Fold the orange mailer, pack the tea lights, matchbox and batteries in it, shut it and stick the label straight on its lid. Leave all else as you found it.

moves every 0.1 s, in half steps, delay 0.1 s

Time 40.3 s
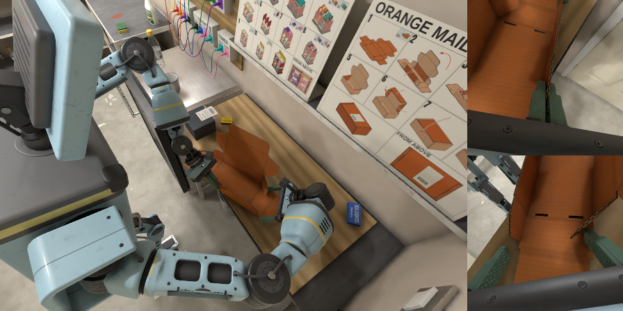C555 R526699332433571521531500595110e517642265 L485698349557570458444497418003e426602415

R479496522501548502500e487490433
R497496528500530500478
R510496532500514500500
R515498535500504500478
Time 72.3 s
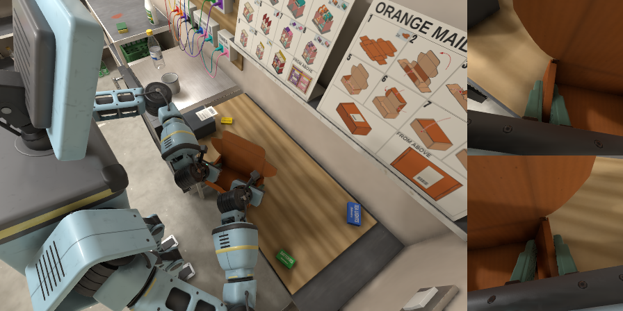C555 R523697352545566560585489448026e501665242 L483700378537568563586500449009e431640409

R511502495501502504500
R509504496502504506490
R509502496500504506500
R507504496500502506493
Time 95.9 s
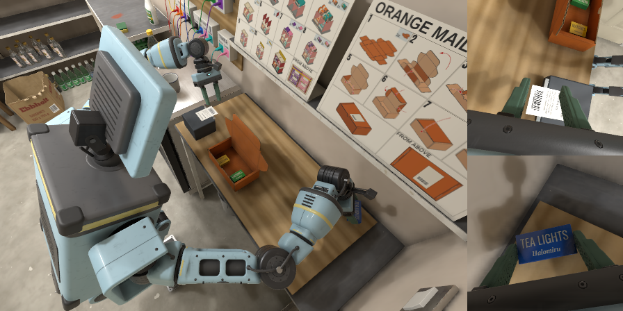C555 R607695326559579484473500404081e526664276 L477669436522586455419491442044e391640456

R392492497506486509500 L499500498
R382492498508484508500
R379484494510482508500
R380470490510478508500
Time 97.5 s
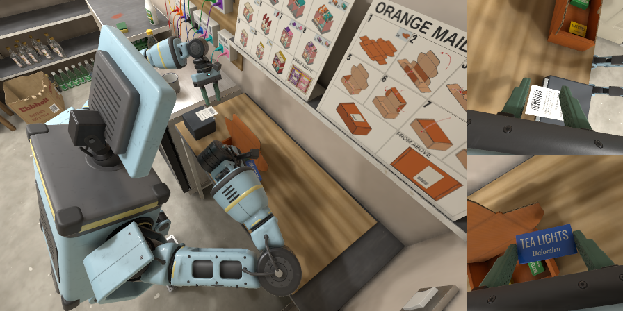C555 R513671355551581528537509407081e526643272 L477669436522586455419491442044e391640456

R448520609494478491500e487488617
R455524613494478491500e482498612
R466530598496480493500e480506590
R477542572497486495500
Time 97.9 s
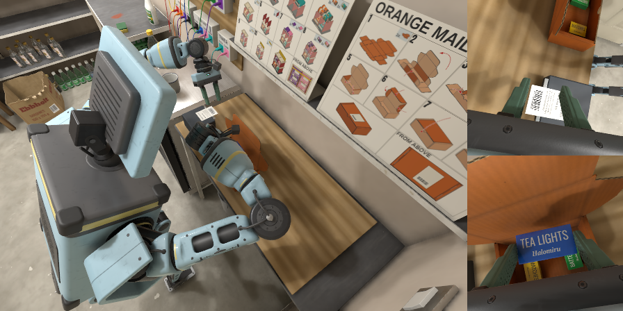C555 R502676378551579533552502414081e523638298 L477668436523586455419491442044e391640456

R490536540499492498500
R498514515
R501502502
hold
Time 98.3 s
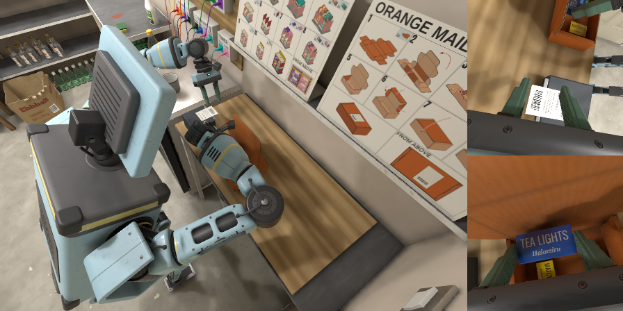C555 R500682386551579534556500417081e520641307 L477669436522586455419491442044e391640456

hold
R502518499
R502542499
R502562501
R502570501e504534501
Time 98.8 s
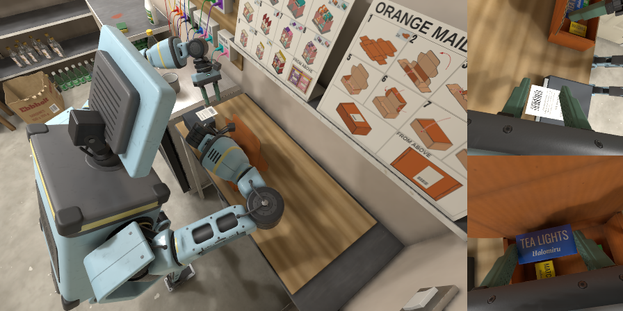C555 R500686386551579535556501417081e521644307 L477669436523586455419491442044e391640456

R502566501
R502554499
R500534500
R500514500500500500510
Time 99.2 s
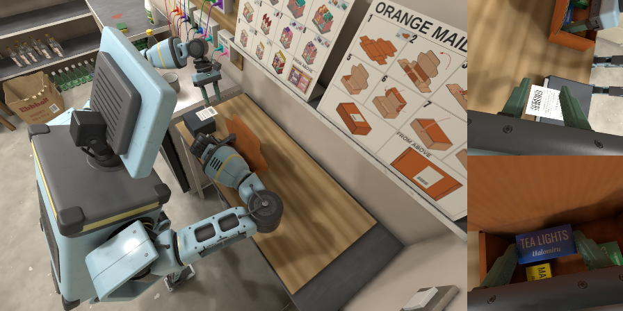C555 R500700386551579535556501417081e521652308 L477668436523586455419491442044e391641456

hold
hold
hold
R500498500
R498466499
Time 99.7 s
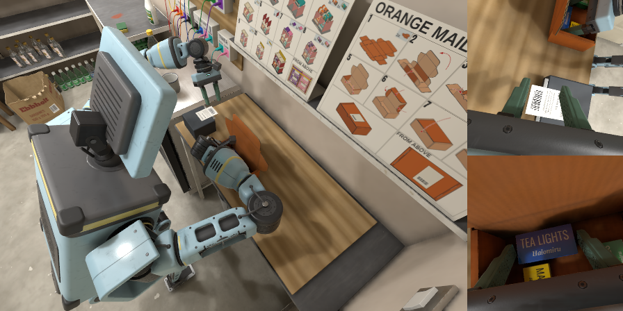C555 R500702386551579535556501417091e521653308 L477669436523586455419491442044e391641456

R497422497500500500496e497450497
R496398485498488509500
R498396468499472519488
R503406450502454531500
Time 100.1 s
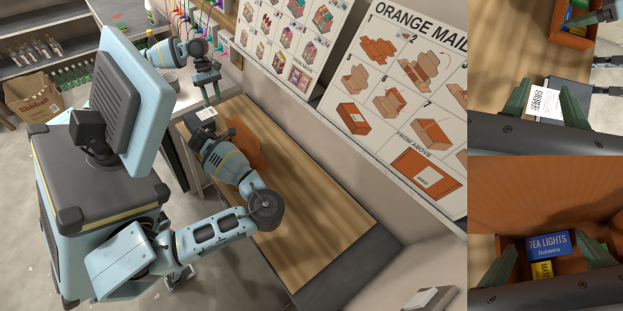C555 R500687385547580536559502419087e522644304 L477668436523586454419491442044e391640456

R509416438502442539487
R517416431506436538500
R527408431510434532486
R542422429514432521500e497534408
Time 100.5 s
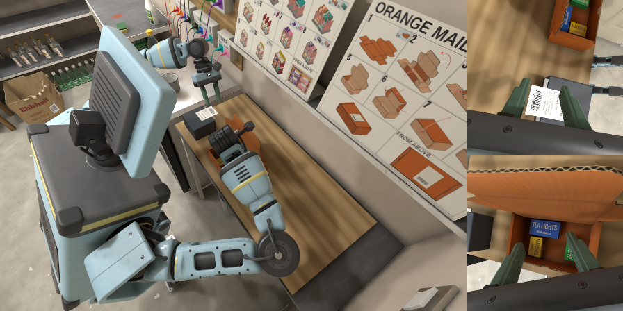C555 R501670374514587548581518444062e526644277 L477669436523586455419491442044e391641456

R557450425515430511500e497560441
R575486423515432502496e497570464
R590524425513434493500
R600548431510438481500
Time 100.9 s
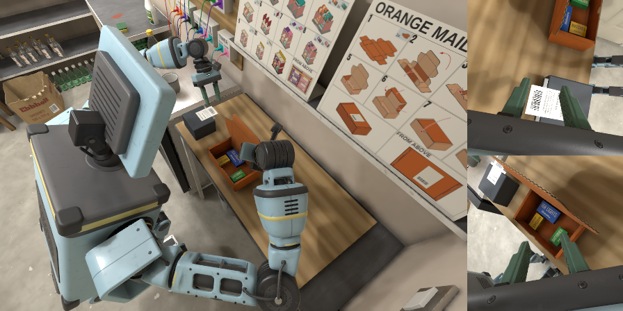C555 R511655358476581554594533493044e525655262 L477669436523586455419491442044e391641456

R607554435506442474500
R605550444501448473500
R597542452498454476500
R571530465497466480500
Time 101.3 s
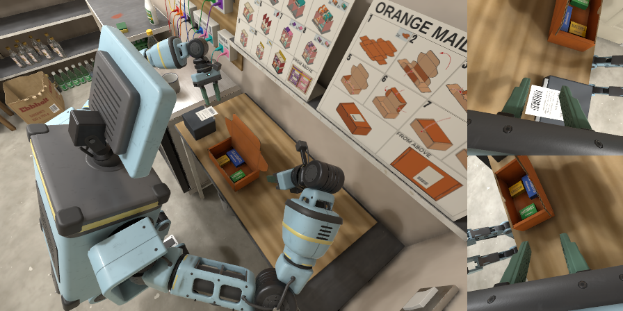C555 R536665341464582544589516543044e525660259 L477669436523586455419491442044e391640456

R533516485
hold
R500502500498500499500
hold
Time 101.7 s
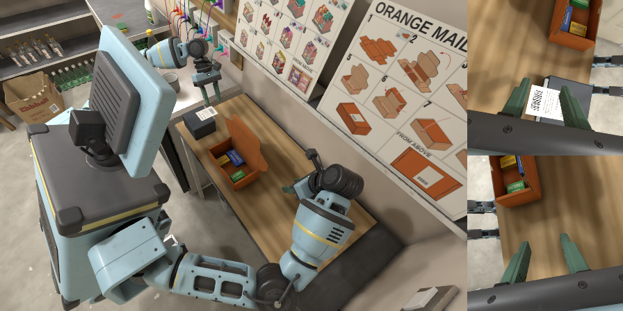C555 R545669337465586538582509556044e525660262 L477669436523586455419491442044e391640456

R502502501
hold
hold
R499500502 L499500502
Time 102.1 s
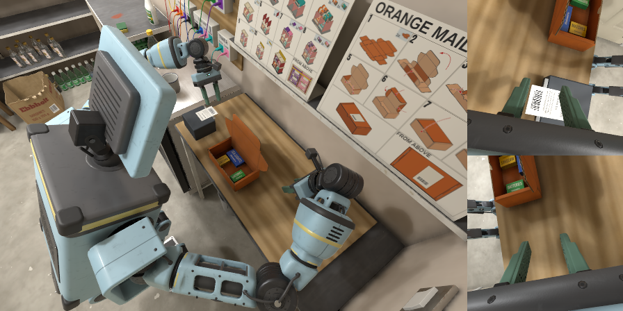C555 R546669337465586537582509556044e525660262 L477669436523586455419491442044e391640456

R499500511 L498500509 B499499498
R499500519 L494500516500498500500 B497496497
R501502527500498500500 L491500521 B495494495
R500500531 L490498525500498500500 B493492494
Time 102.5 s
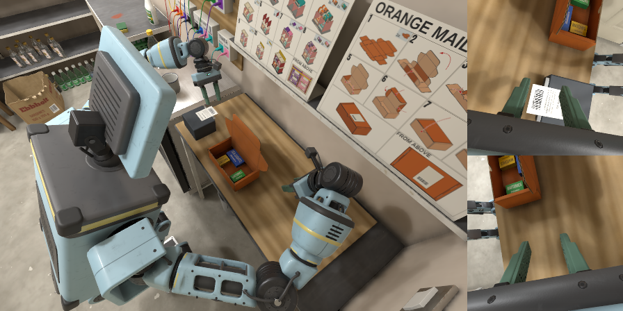C555 R545669338465586537583509556044e525659262 L477669437522586454419491443044e391641455

R498500540500496500500e504490532 L488500534500496500500 B492490492
R498500546 L485500539500496500500 B491489491
R498500548500496500500 L485500539500496500500 B491489491
R496500549500496500500 L485500537500496500500 B491489491
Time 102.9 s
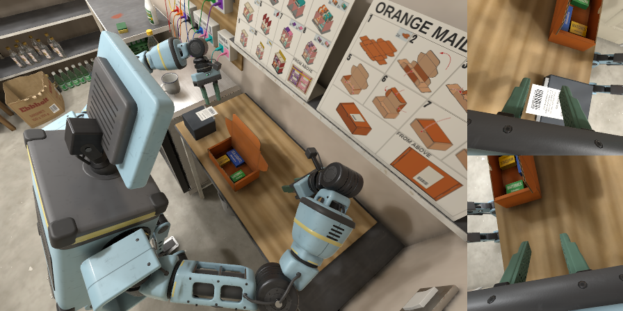C555 R546669337465586537583509556044e525658262 L477669436523586454419491442044e391641451

R498500546499496498500 L485500537500496500500e488494503 B491490491
R498500542 L486500535 B492491492
R497500536500498500500 L487498530502498499500 B493492493
R497500530 L492500525500498500500 B495493495
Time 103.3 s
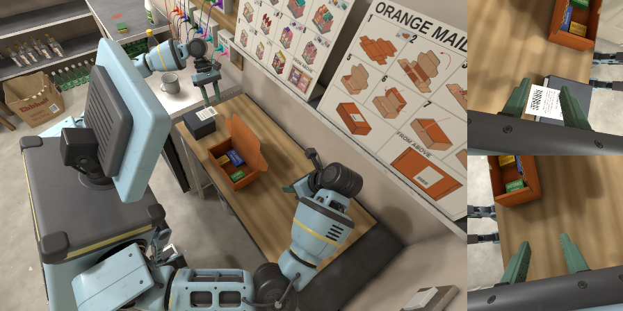C555 R546669337465586537582509556044e524657262 L477669436523586454419491442044e392641446

R499500521500498500500 L494502518500498500500 B496495496
R502500514 L497502511 B498497498
hold
hold
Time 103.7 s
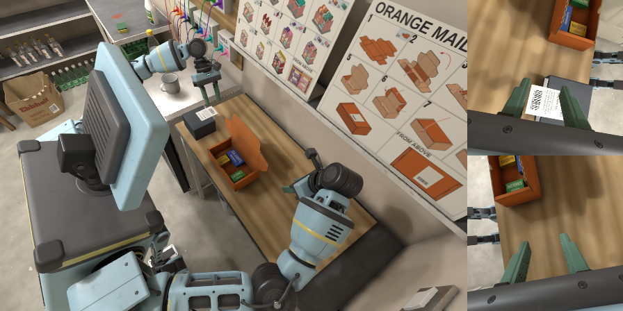C555 R546669337465586537582509556044e523656262 L477669436523586454419491443044e393641443

hold
hold
hold
R478502526501500498497 L517502471501500498497
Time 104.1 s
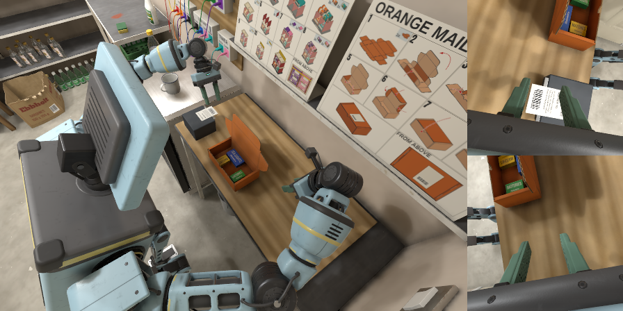C555 R546669337465586537582509556044e523656262 L477669436523586455419491442044e393641443

R454504553505502495494 L538504440505500495494
R441508569504502493500 L548508421505500495500
R441510573504502493490 L551510417504502493490e528494489
R447518567503502495500 L545520428
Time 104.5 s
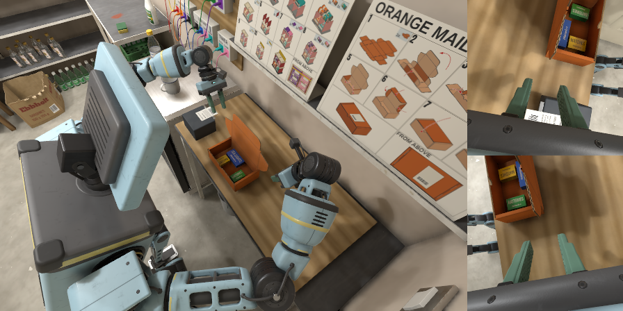C555 R536670349470587540583504555031e523658265 L485670423526587457418496442031e396642442

R462524551501502498472e496510524 L535524445501500498472
R480516528e497504513 L521518470
Re499504504
hold
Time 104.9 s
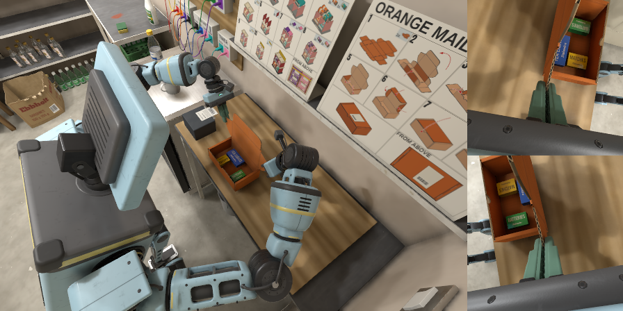C555 R529674358472587541584502554003e522660271 L491673413527587458418498443003e402641440

R500502500500502500500 L500502500500496500500
R496502499502514499500 L495502495501480498500
R491502496503532497500 L491502490503460495500
R487502497501552498500e503504458 L492502486501442498500e455478512
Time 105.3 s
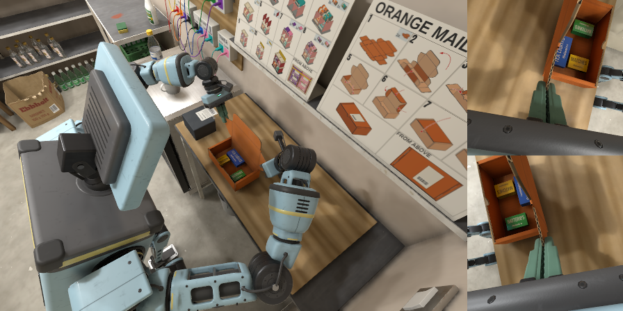C555 R528674358476587543588501548002e522661269 L490673412532587462425499434002e400641441

R485502500502568499500 L496502485500432500500e462468506
R487502505500576500500 L504502483500426500500e481468499
R490502511500578500500 L510502483500426500500e500466492
R491502515502576499500 L516502483502426499500e520458482
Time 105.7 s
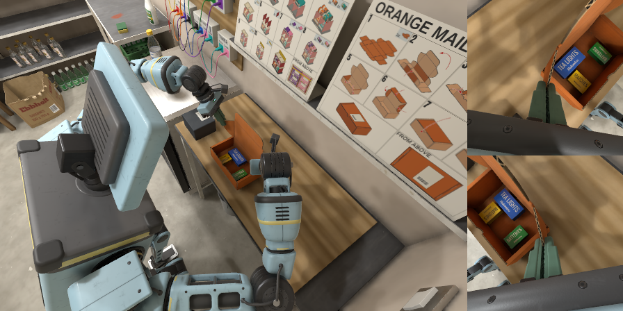C555 R525674358501587550600500497002e523661261 L490673409548586484469500405002e392636442

R492504519503574497500 L521504484503428495500
R495506522506574492500 L523506484504430493500
R496508526512574489500 L527508483505430486500
R497510528517572487500 L529512484508430481500
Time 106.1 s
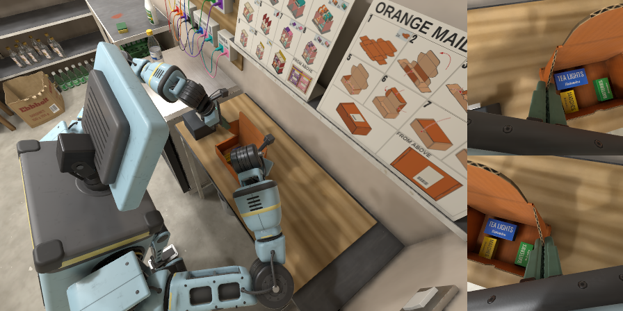C555 R524674361528585545586498450002e523659267 L493674406553584510516501401002e398628438

R498514523521560484500 L528514487508442475500
R501516518524546479500 L522516490511458472500
R503522510527526470500 L511522495518476466500
R501528502529508461500 L503528497527492460500
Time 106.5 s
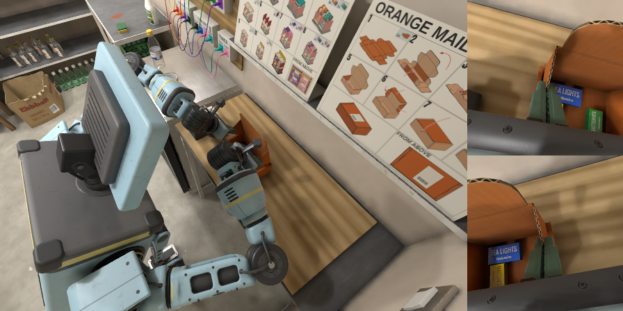C555 R523677366560570538552501415002e521661278 L499677403558570541559498419002e410625431

R499530496526500458500e502532475 L498530499529502461500
R499530496524498459500e500528477 L498530499530504463500
R498526494518492464500 L496526501528506472500
R498520492508488469500 L494520502526510481514
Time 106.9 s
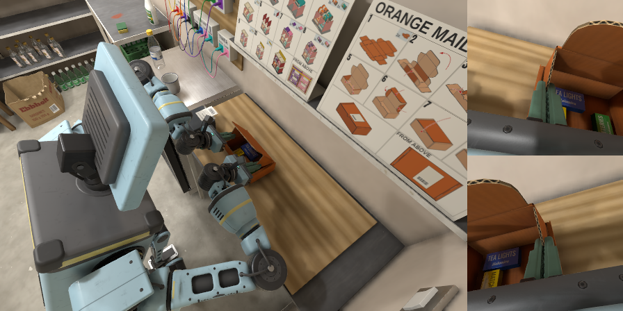C555 R523683365577540549553502415002e521668273 L499683402576540552557497418002e414633431

R498512494503492481500 L494510502518508491500
L491502498506502498514
L473488482494492500500e505490495
R500502500500500500500 L450476466481482499506e510486489
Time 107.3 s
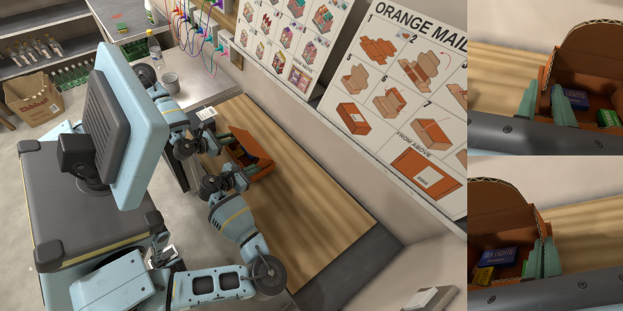C555 R523685364579529554557498418002e521671269 L496685402580530552554501416021e415636432

L448468476464472503500
R500500500 L462466504445464512506
L470464520434458517500e462490522
L473464522430458516506e461488518
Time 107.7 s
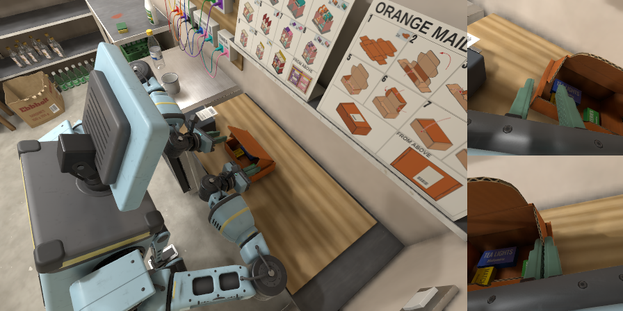C555 R523685364579529554557498418002e521671270 L487678399566551556572480433033e413634432

L476462521432460516500e461490518
L480464518434460517505
L500462506432460518500
L525460493432460518506
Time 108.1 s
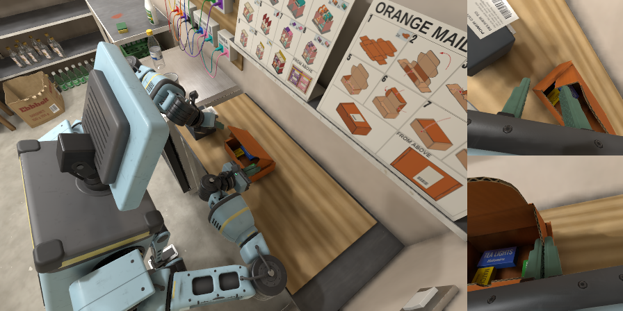C555 R522685364579529554557498418002e521671269 L482670403545579541589466469044e405632436

L543458483434460517500
L552456476434460515505
L554456476434460515500
L556458477434460515505e549502467
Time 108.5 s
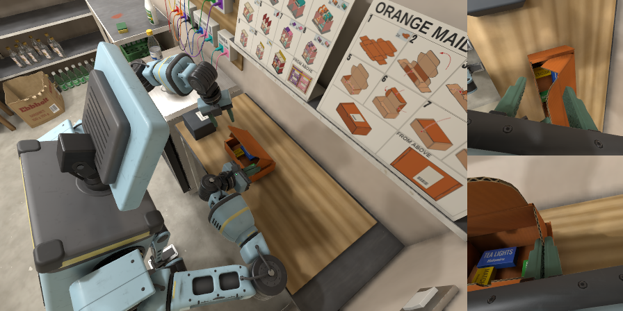C555 R522685364579530554557498418002e521671270 L492659399524597499595476520055e413633432

L562472467438462514500e551508464
L567490454443464513503e554514461
L561506449455472512500
L548516454469480508500
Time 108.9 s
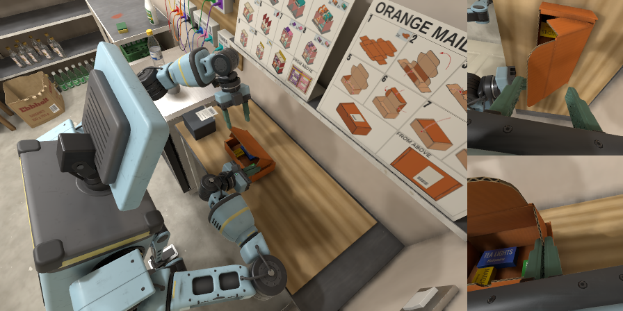C555 R523685364579530554557498418002e521671270 L505655391519590461586504550063e424634424

L529512470484490502500
L510506489496496499500
L500500500
hold
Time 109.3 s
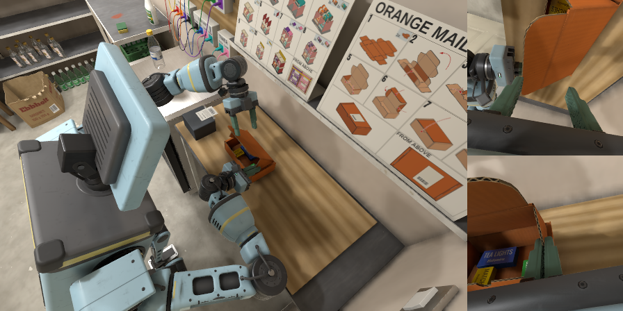C555 R523685364579530554557498418002e521671270 L510656385520586453583511555063e429638419

hold
L499512502
L497528505
L495538503
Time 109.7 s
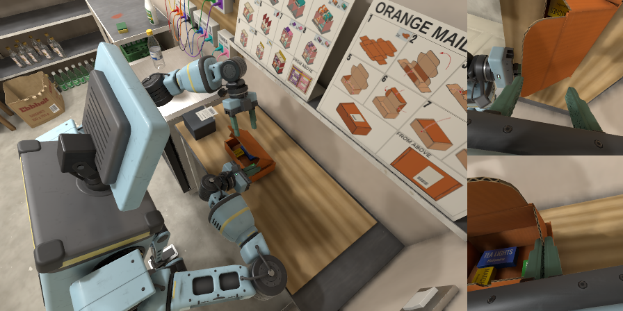C555 R523685364579530554557498418002e521671270 L510658386520586453583511555063e429638420

L493538496500500500497
L493542496500500500500
L496546499502500499496
L498546501503500497500
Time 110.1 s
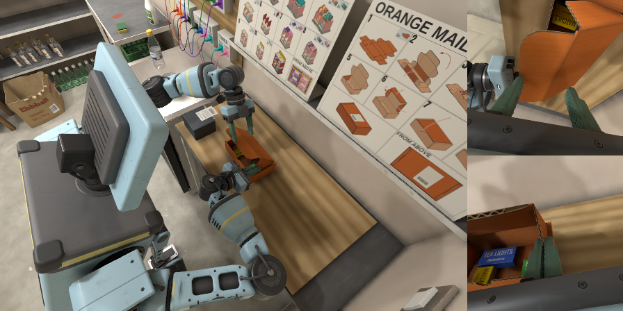C555 R523685364579529554557497418002e521671270 L508664385519586452583513555061e427643423

L500540500506500492492
L505532503512500482500
L510524508520500472486e471504524
L513522509526498464500e468500527
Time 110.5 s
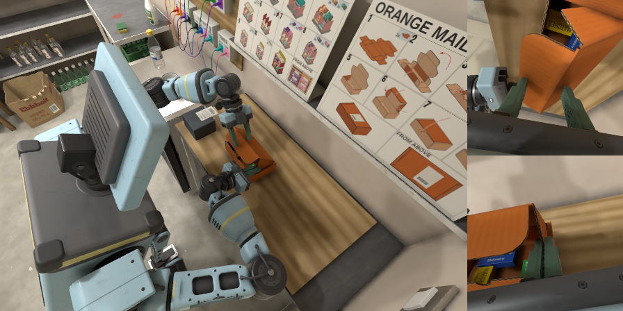C555 R523686364579529554557497418002e521671270 L508672385527586457583502555045e424648427

L511522510527500462484e466504527
L513520511529500459500
L513516511531500459490
L514514513529500461490
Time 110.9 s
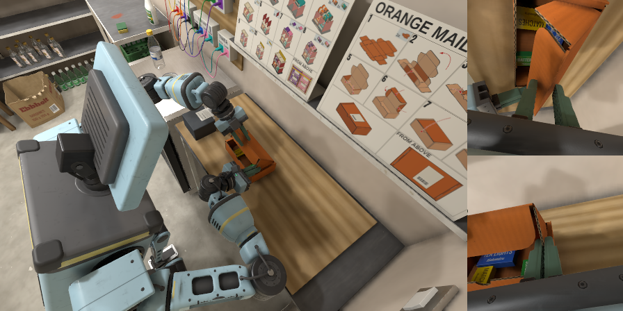C555 R523686364579529554557497418002e521671270 L510673386553581475578465552020e416648433

L511512512526500466491
L508510508517500477500
L503510505508500490500
L503510505
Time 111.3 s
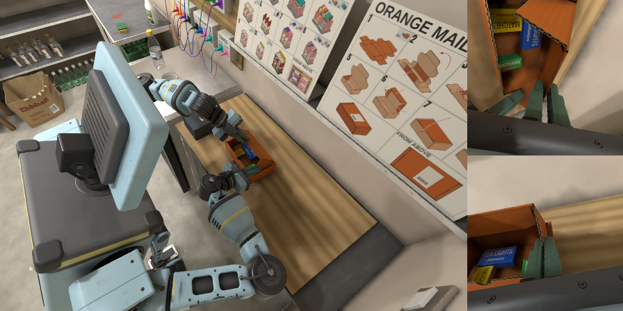C555 R523686364579530553556497418002e521671270 L512673387571569486567441545008e411650436

hold
hold
L503510505501498502504
hold
hold
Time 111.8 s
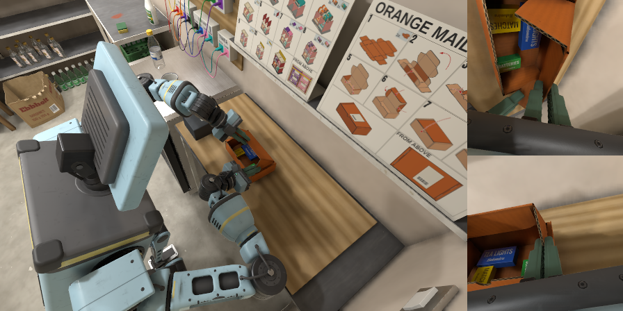C555 R523685364579530553556497418002e521671270 L512674387571569487567440545013e411650436

L503504503501500502496
hold
L503504503502498499497
hold
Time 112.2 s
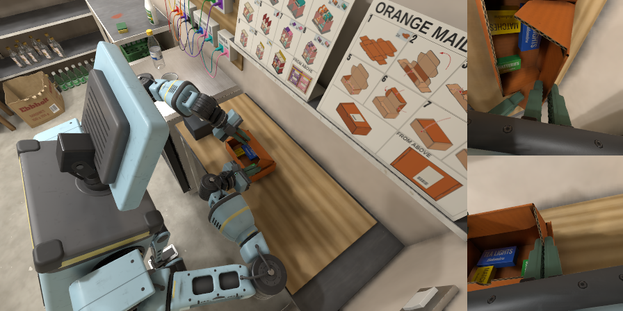C555 R523685364579530553556497418002e521671270 L512674388571569486567441545010e411650436

L501506502501500502500
hold
hold
R500500500500500500500 L500500500500500500500
hold
